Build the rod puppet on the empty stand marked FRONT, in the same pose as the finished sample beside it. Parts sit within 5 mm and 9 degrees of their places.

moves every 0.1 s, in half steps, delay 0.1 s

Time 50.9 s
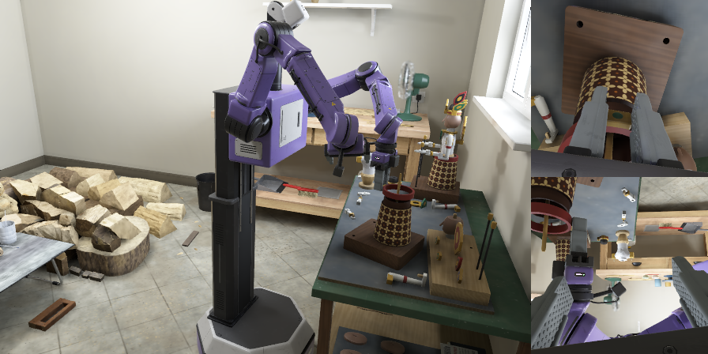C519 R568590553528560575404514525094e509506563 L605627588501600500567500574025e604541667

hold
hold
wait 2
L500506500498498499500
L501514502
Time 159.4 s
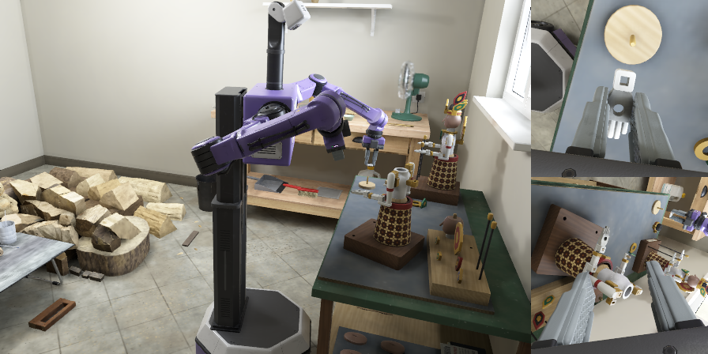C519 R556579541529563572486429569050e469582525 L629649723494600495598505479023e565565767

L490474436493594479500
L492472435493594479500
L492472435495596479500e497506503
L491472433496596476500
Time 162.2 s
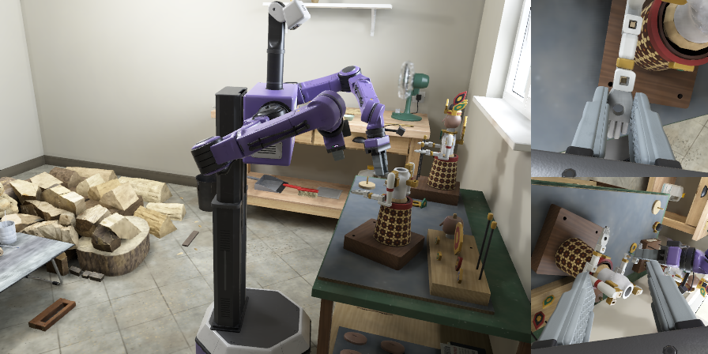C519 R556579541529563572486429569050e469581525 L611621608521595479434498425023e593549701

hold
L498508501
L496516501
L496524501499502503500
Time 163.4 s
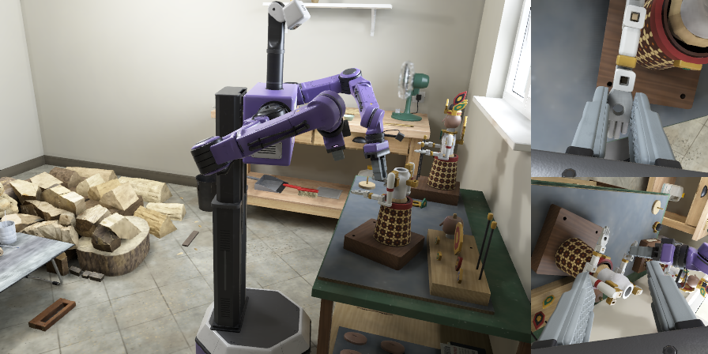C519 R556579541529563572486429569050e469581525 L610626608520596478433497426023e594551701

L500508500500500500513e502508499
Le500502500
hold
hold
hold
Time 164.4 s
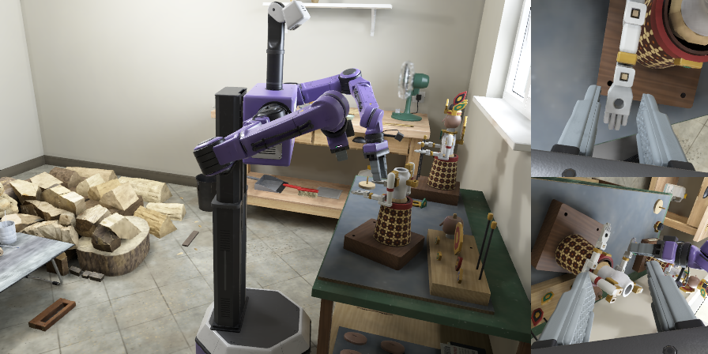C519 R560579541529565570482431571050e472581523 L609624608520596478433497426036e594550701

R639526485449454457500 L490416561482470510500e483462589
R637524485443448452500 L494422589473452520500e477474627
R625524487441442453500 L498438607465436527500e469488645
R617522488440438456500 L500450608461430535500
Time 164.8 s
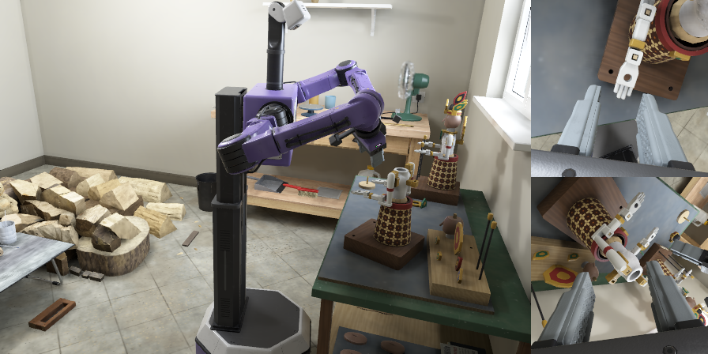C519 R580583538529574561456454577050e490575514 L608612615520595475442490419036e591543715

R610522486439436460500 L504464601461426539500
R606520481439434465500 L505472592462426543500
R601520481438432469500 L505476587464428547500
R600520482439430473500 L507478585464430549500
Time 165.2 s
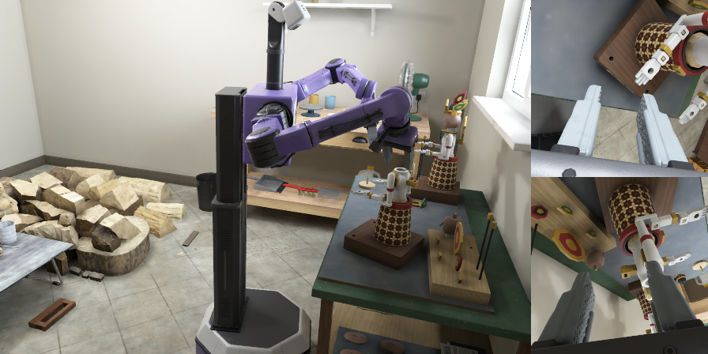C519 R602587535529586542419499558050e508570512 L608603635514590459490460409036e583544739

R600520483439428479500 L507480585466430553500
R600520483439426483500 L507480585466432554500e431548592
R602520483440426487500 L507482587468434558500e428554585
R604522482442424491500 L506482589468438560500
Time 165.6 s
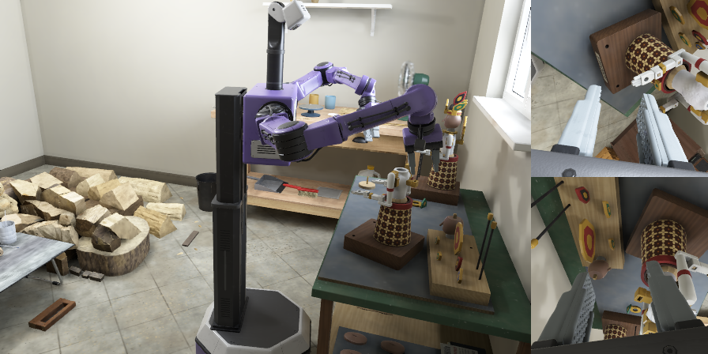C519 R617591533528593524405523521050e525566513 L609599647509584446534447423036e572550757

R610526480441424495500 L508482595470440564500
R616530480441422500500 L508480601472442565500
R625538477443424506500 L510478611474446564500
R632546477446426509500 L512478617477452561500
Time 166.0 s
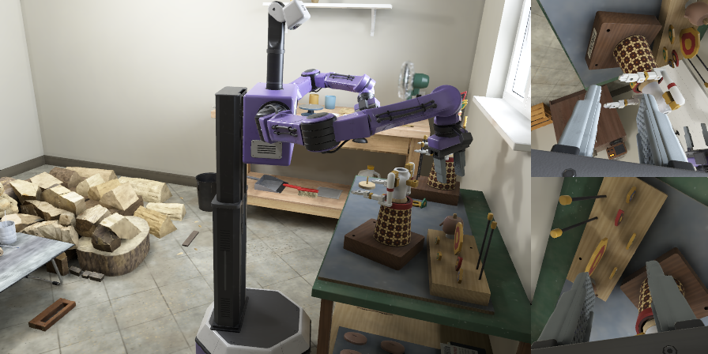C519 R638595529525597501410524462050e543561520 L610595665503573432581458458036e558560770

R620562474457440509500 L510482607481464549500
R600572477467456508500 L509486586489478534500
R565570479480474505500 L505492551494490519500
R536560483 L502496523
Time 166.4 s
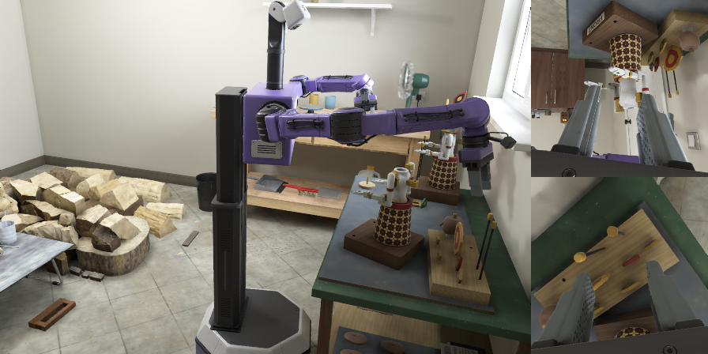C519 R657603526522596485429506430050e563560535 L612592682500565424597480483036e546567776

R514538486
hold
hold
hold
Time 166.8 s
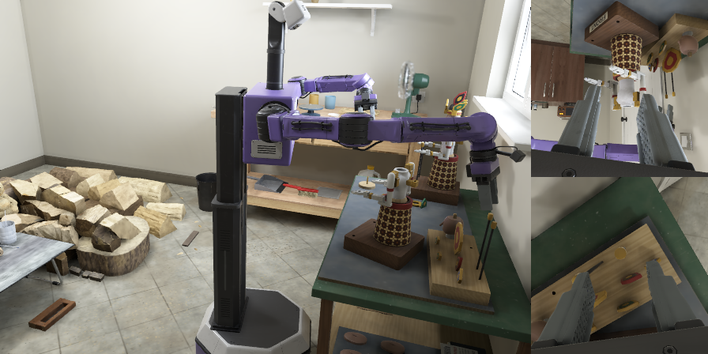C519 R663613523522596481435500424050e568564540 L612591686498564423598486485036e545568776

hold
hold
hold
hold
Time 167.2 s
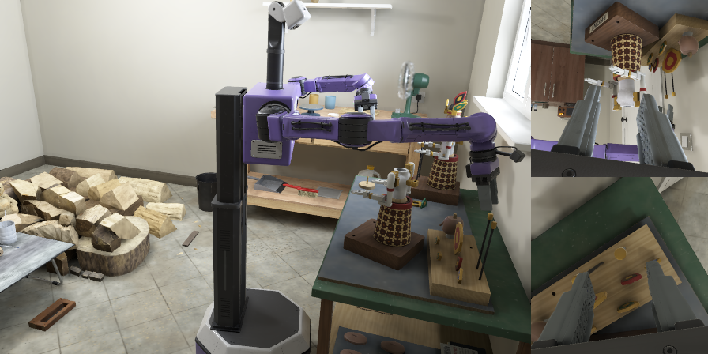C519 R663613523522596481435500424050e567564539 L612591687498564423598486485036e545568776

R509524490503502501484
R519548481
R520566478503502501500
R517564483
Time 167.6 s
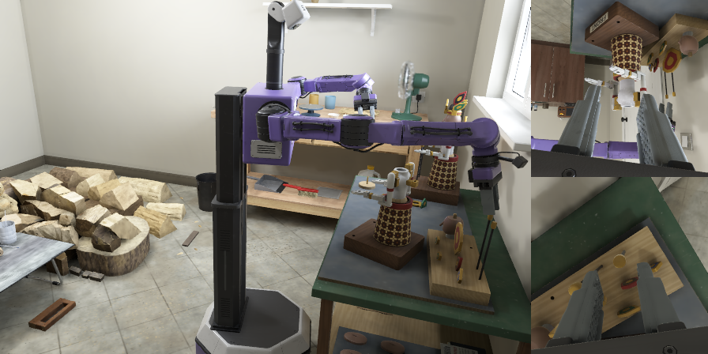C519 R665618521521596482434501425034e570566542 L612591687498564423598486485036e545568776

R512552487
R508536493500500500500
R505520496
hold
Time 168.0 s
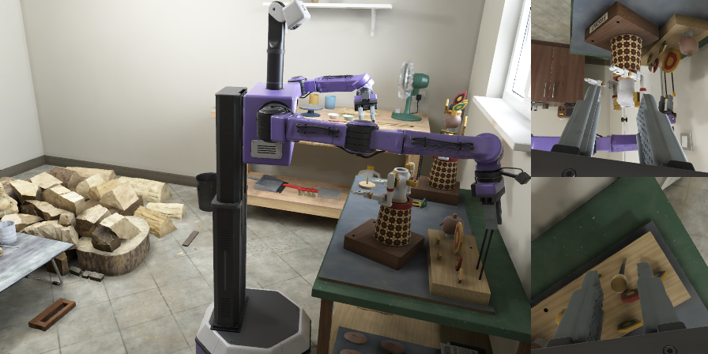C519 R667627519521596483434501425034e574571548 L612591687498564423598486485036e545568776

hold
hold
hold
R498500501500500500466
hold
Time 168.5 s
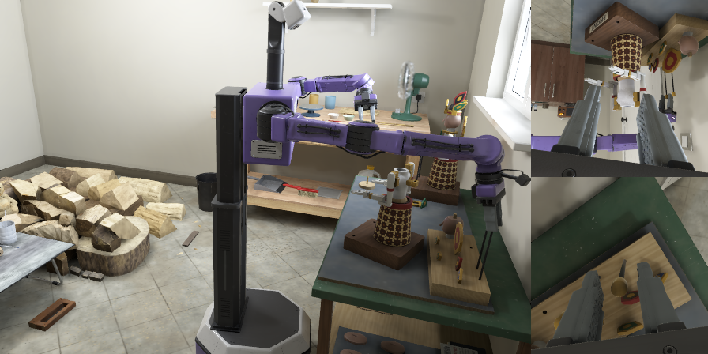C519 R667627519521596483434501425034e575572550 L612591687498564423598486485036e545568776

R500500500
hold
hold
hold
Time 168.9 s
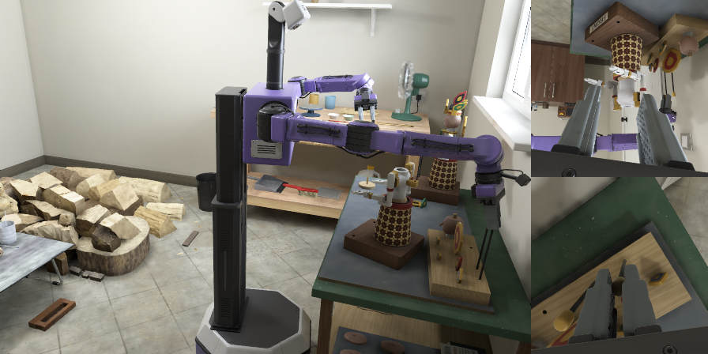C519 R667627519521596483434501425012e575572550 L612591687498564423598486485036e545568776

R500486500
R500470500
R500454500
R498444501
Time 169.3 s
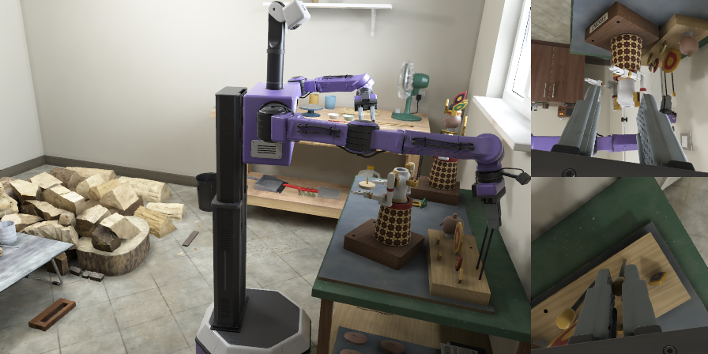C519 R667626519521596483434501425012e575571550 L612591687498564423598486485036e545568776

R497428499
R495412498500504500500
R483390493500512500500
R462374490498524501500
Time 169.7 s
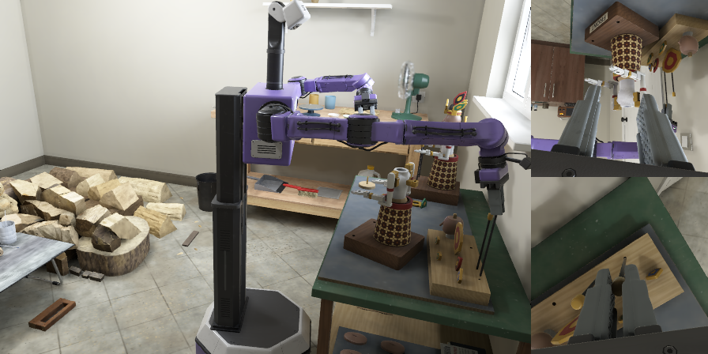C519 R667614518521596483434501425012e575566551 L612591687498564423598486485036e545568776

R433364492499538503500
R409366501499552503500e432432429
R388376514501564502500
R379388530501572502500
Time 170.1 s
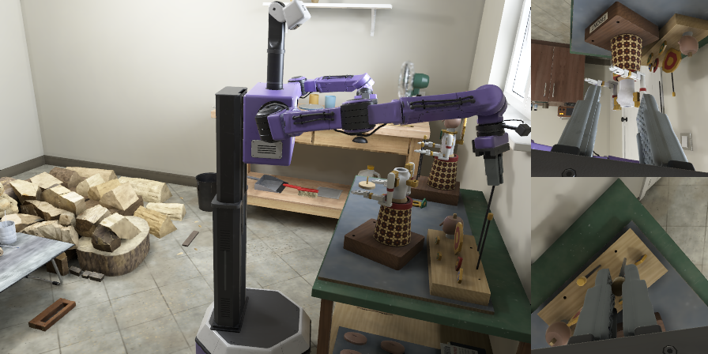C519 R658591517517596478420500440012e567554542 L612591687498564423598486485036e545568776

R370402546499580504500
R365412561499586504500
R362424572499592504500
R361434581499594504500
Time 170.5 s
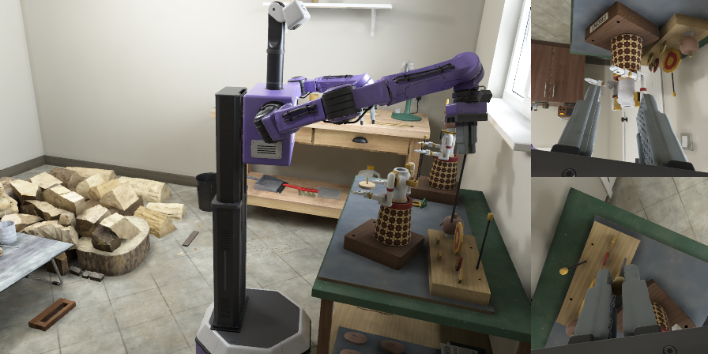C519 R640575523507596473403500474012e553544533 L612591687498564423598486485036e545568776

R363444591500594506500e437432503
R366452601500594506500e433424513
R369460610499592504500e433424520
R375468619499588504500e437436520
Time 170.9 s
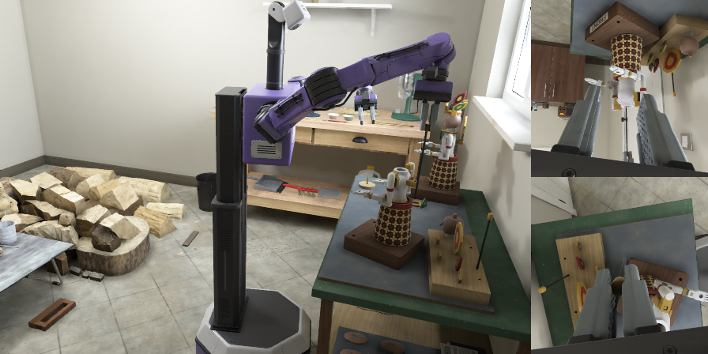C519 R613562539489596474406499535012e542533532 L612591687498564423598486485036e545568776

R382478627499580504500e447450519
R394490633499572504500e463468515
R415508636499562504500e493492505
R436526631501550504500e519510500
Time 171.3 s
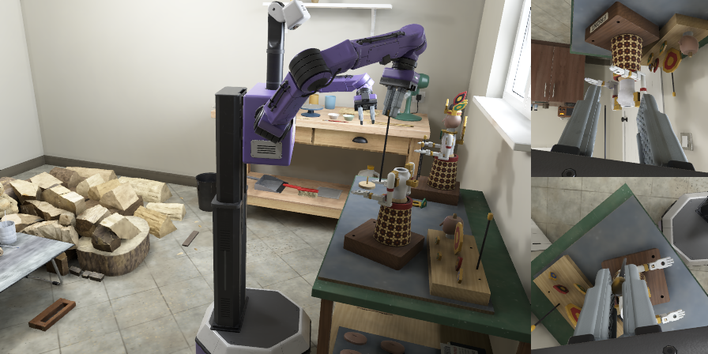C519 R593558560477595481434499575012e532524535 L612591687498564423598486485036e545568776

R464546602501536502500
R487562566503522501500
R499562534503512501500
R503552514
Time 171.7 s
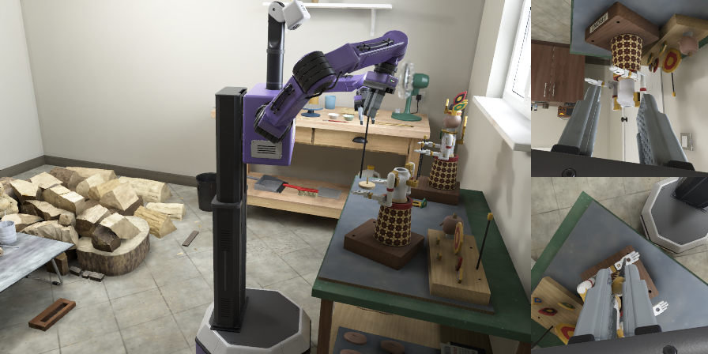C519 R585564579472595487454499589012e537527534 L612591687498564423598486485036e545568776

R499532504
hold
hold
R500500500
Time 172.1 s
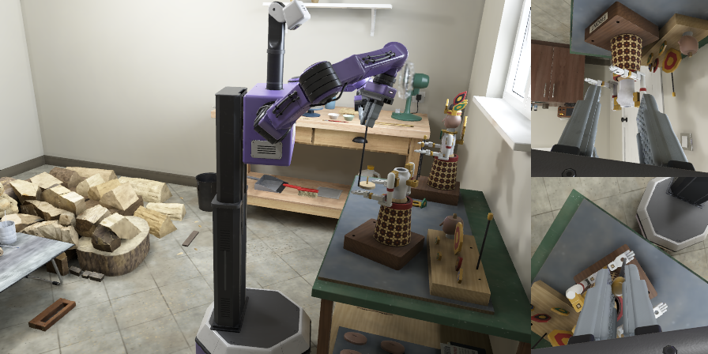C519 R585571581471595488456498590012e539532531 L612591687498564423598486485036e545568776

hold
hold
hold
R502510499
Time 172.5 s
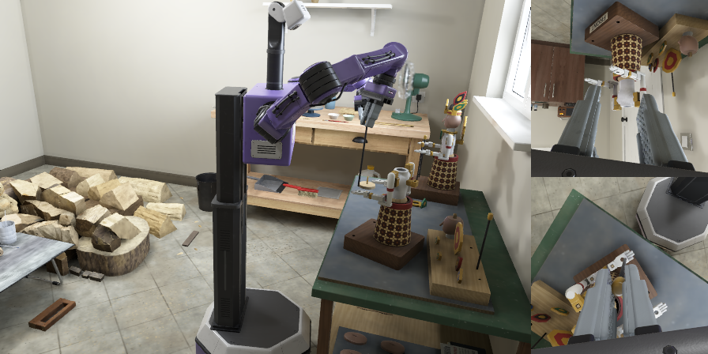C519 R585571581471595488456497590012e539532531 L612591687498564423598486485036e545568776

R506518498497500499500
R506524498
R503524497
R501522497
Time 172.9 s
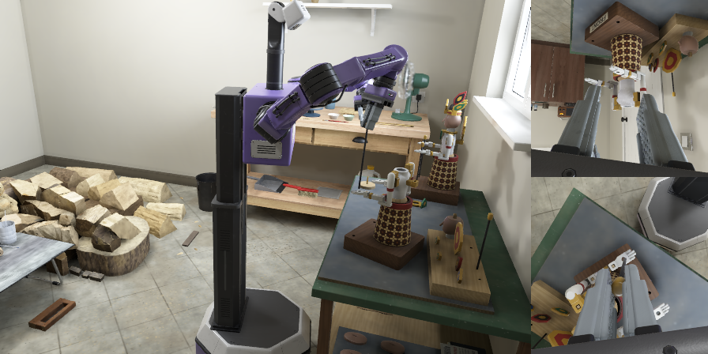C519 R585573581471595488456498590012e540533531 L612591687498564423598486485036e545568776

R499520498
R500514500
hold
hold
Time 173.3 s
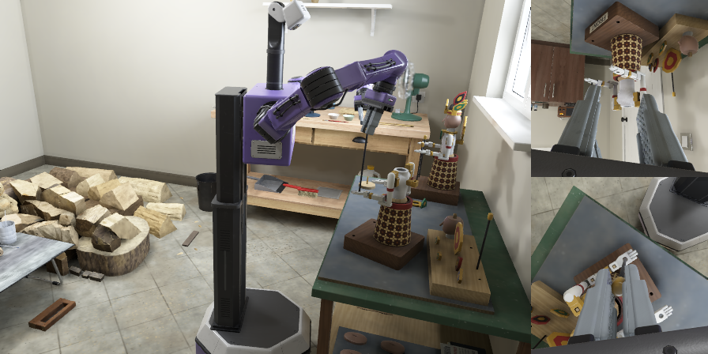C519 R586577580471595487456499590012e541535530 L612591687498564423598486485036e545568776

hold
R498526501
R498554501
R497582499
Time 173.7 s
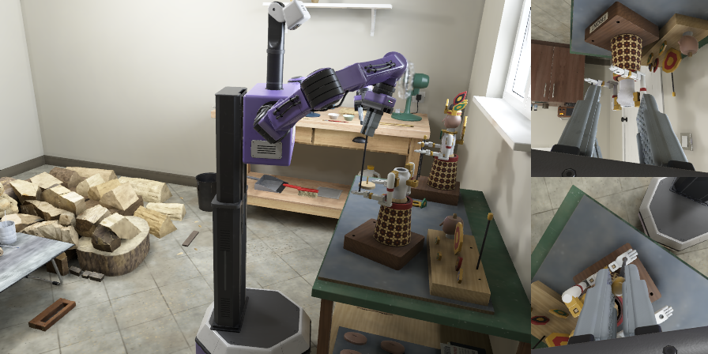C519 R586579580472595487456499590012e541535529 L612591687498564423598486485036e545568776

R499594498
R499602498
R498604501
R496604501
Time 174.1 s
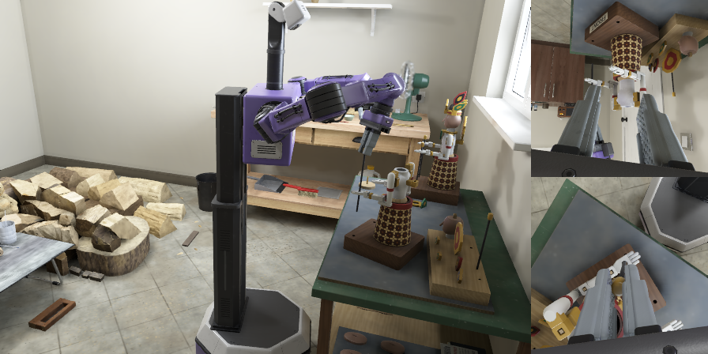C519 R585596580471595487456499590012e543543526 L612591687498564423598486485036e545568776

R496598501
R498584501
R498564501
R500546500
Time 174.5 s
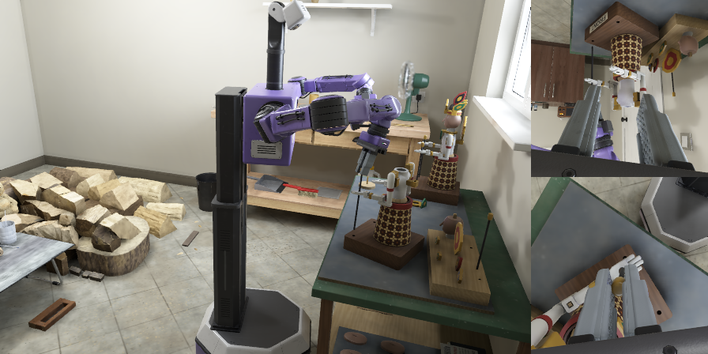C519 R585612580471595487456499590012e546551524 L612591687498564423598486485036e545568776

R498536501
R498530501
R500526500
R500518500501500502500
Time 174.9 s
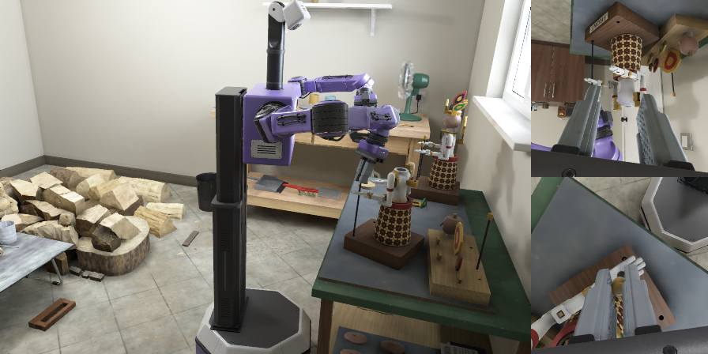C519 R585619580471595487456499590012e547554524 L612591687498564423598486485036e545568776

hold
hold
hold
R499502498500500500513
hold
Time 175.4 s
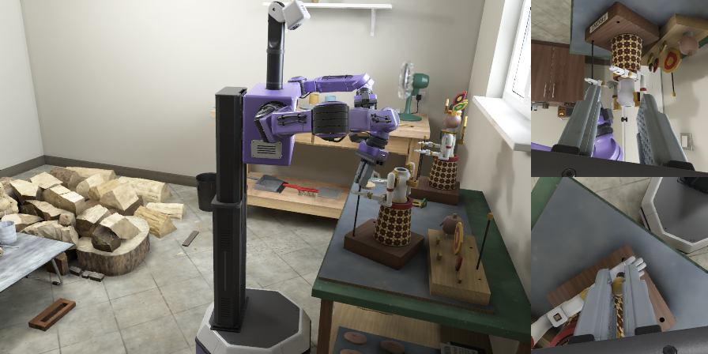C519 R585620581471595487456499590012e547555524 L612591687498564423598486485036e545568776

hold
hold
hold
hold
R508476504
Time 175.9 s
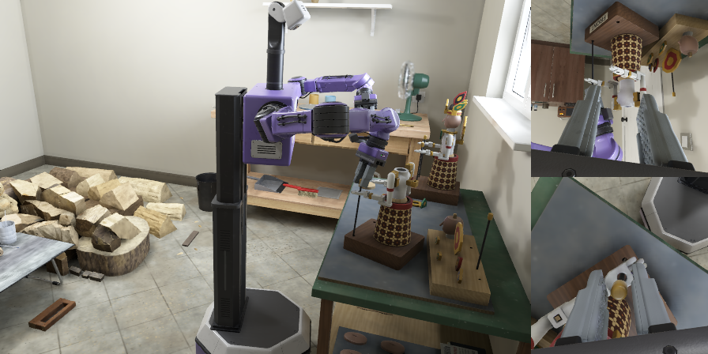C519 R585621580471595487456498590025e547555524 L612591687498564423598486485036e545568776

R515452505500498500500
R528424507502494499500
R539406503502488499540
R562390489507472495540
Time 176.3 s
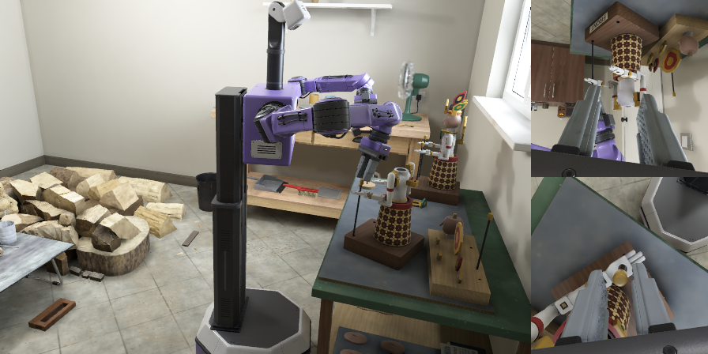C519 R587614581471595487455498589025e548551525 L612591687498564423598486485036e545568776

R583384471511454494536
R604390452514434491500
R615402442514418491500
R621422434511410490500
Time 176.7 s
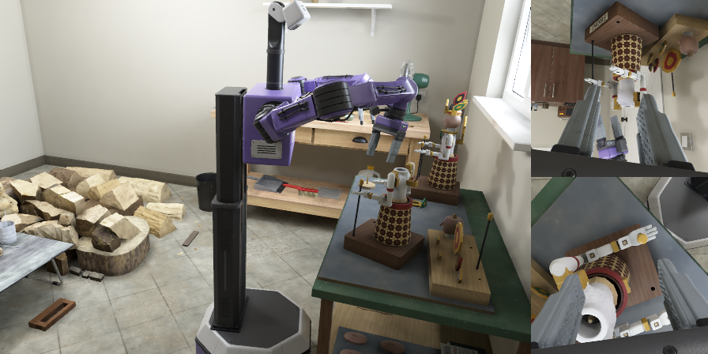C519 R600595577477596487435495576069e548541530 L612591687498564423598486485036e545568776

R622440431509406488500
R622462431505404490500
R621480429502402489500
R623502429499402490500
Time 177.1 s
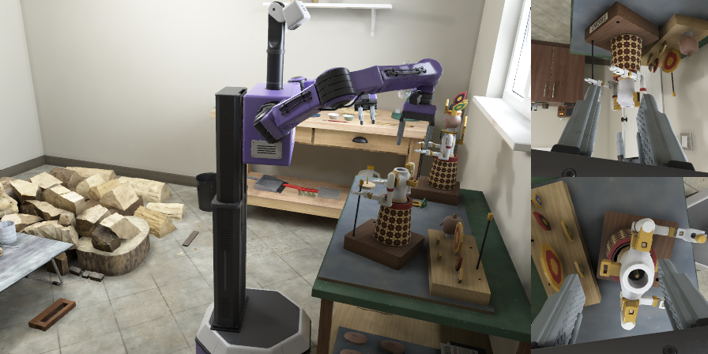C519 R621583566491598485405496531069e551535537 L612591687498564423598486485036e545568776

R624518426496402489500
R624540426492404490500
R624560426488406489500
R623582427486412490500
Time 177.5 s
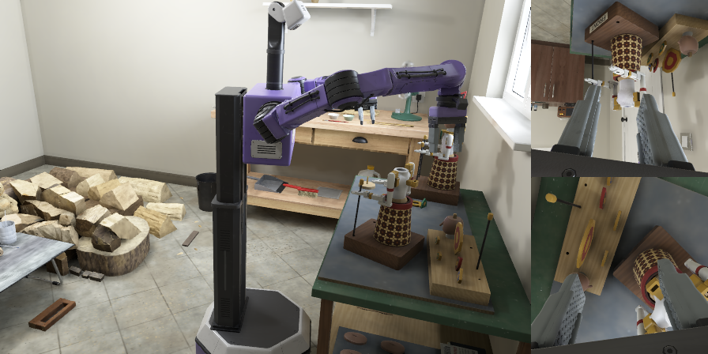C519 R642584553506598483404501473069e558538541 L612591687498564423598486485036e545568776

R615598429484420491500
R596608441487438494500
R572608453490456495500
R546592469494476496500
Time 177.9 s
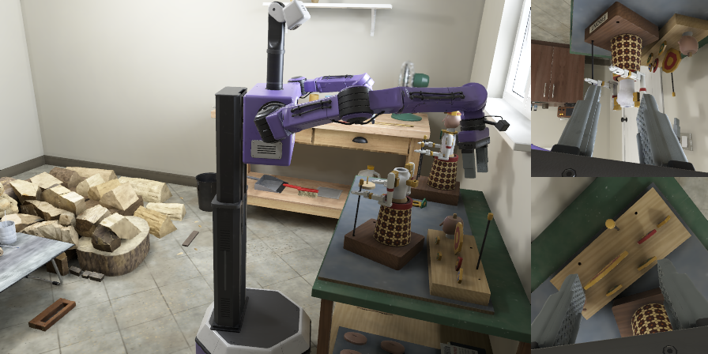C519 R662599542518597482427501431069e568549546 L612591687498564423598486485036e545568776

R527572480
R512544492
R505522496
hold
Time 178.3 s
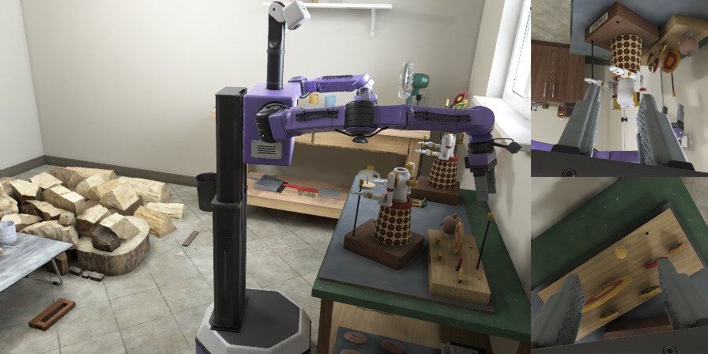C519 R668612537522596481435500424069e572558549 L612591687498564423598486485036e545568776

hold
hold
R507526489500498500464
R513550478503498501500
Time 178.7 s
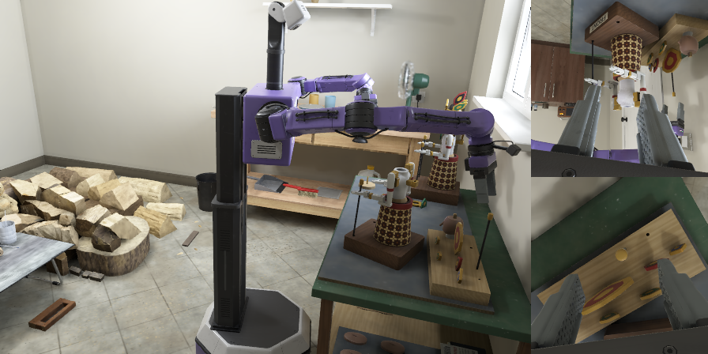C519 R669613537522596481435500424069e572558549 L612591687498564423598486485036e545568776

R517568477
R517566483
R513552489
R508538493
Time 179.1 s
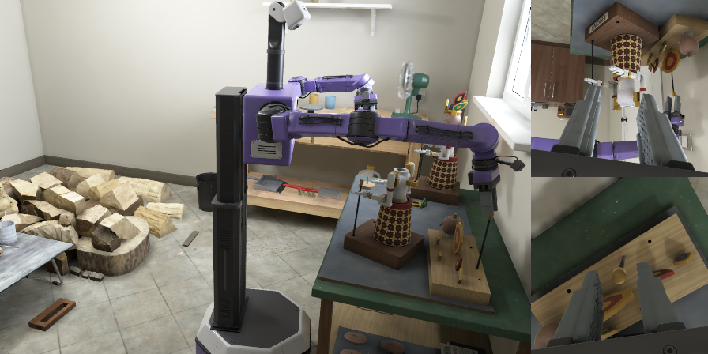C519 R671624533521596483436501424033e576565553 L612591687498564423598486485036e545568776

R503520497
hold
hold
hold
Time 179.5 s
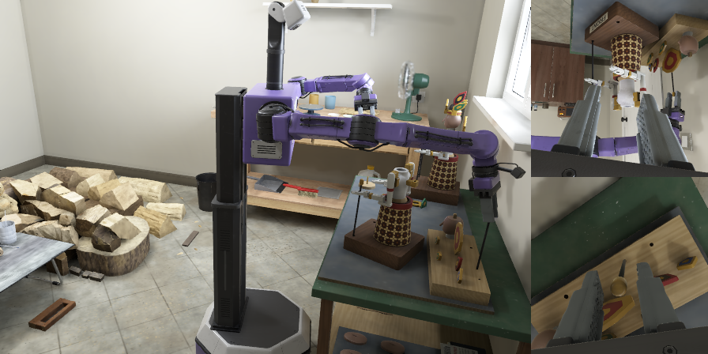C519 R672627533522596483436501424033e577569556 L612591687498564423598486485036e545568776

hold
R500500500500500500466
hold
hold
hold
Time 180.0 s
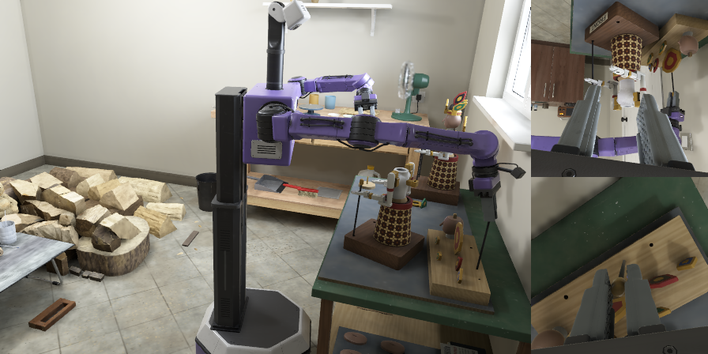C519 R672627533522596483436501424013e577569556 L612591687498564423598486485036e545568776

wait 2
R500486500
R500470500
R500452500
R500440500
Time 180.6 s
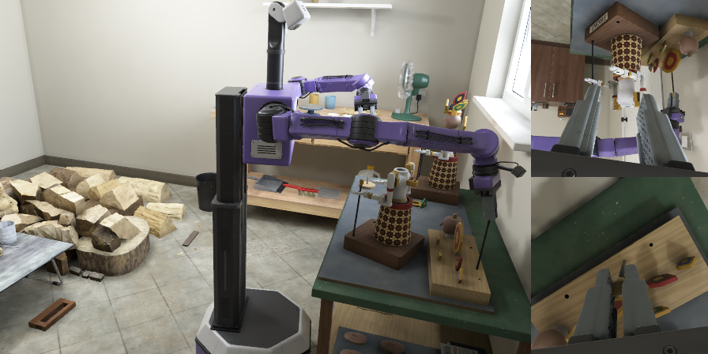C519 R672626533522596483436501424012e577568556 L612591687498564423598486485036e545568776

R498426501
R497412503500502500500
R488388515500510500500
R478368527500520500500
